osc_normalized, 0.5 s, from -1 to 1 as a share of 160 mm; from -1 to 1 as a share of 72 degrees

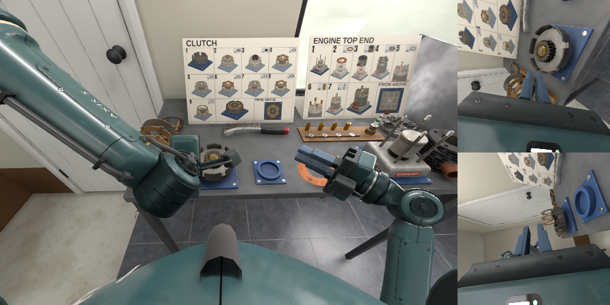R 390 -182 136, 64 77 1, 0 1 -100, 16. L 401 70 121, 79 1 -62, -62 2 -79, 7. Base. Camera 110 -2 434, 70 -2 -72, -3 -100 0

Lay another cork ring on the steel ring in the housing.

[0.000, 0.000, 0.000, 0.000, -0.001, -0.006, 0.71, 0.299, 0.537, 0.210, 0.000, 0.449, 0.006, 0.63, 0.000, 0.000, 0.000]
